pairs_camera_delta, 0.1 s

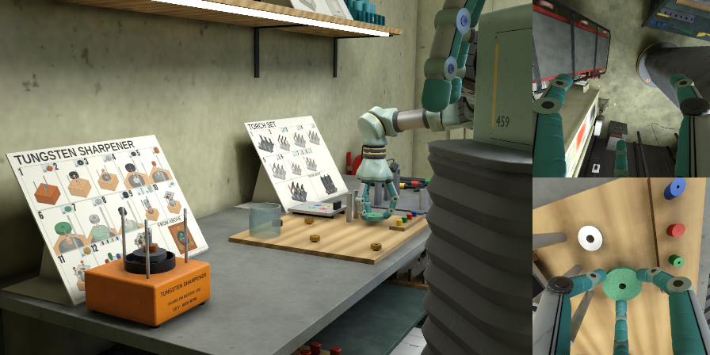R 286 95 1649, 1 99 16, 24 16 -96, 50, tips 0 -32 146, 29 16 146, -29 17 146. L 179 -67 473, 1 99 16, -17 -16 97, 142, tips 0 82 147, 71 -41 147, -71 -41 147. Base. Camera 397, 0 -99 -16

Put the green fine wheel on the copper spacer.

R: position x=+1 y=-6 z=-2 rotation rx=-0.1 ry=+0.0 rz=+0.0 grip=-15 thumb thumb_x=+0 thumb_y=+12 thumb_z=-4 index index_x=-16 index_y=-9 index_z=-6 middle middle_x=+16 middle_y=-9 middle_z=-6 | L: position x=+0 y=+0 z=+0 rotation rx=+0.1 ry=+0.0 rz=+0.0 | base forward=+0 left=+0 turn_left=+0.0
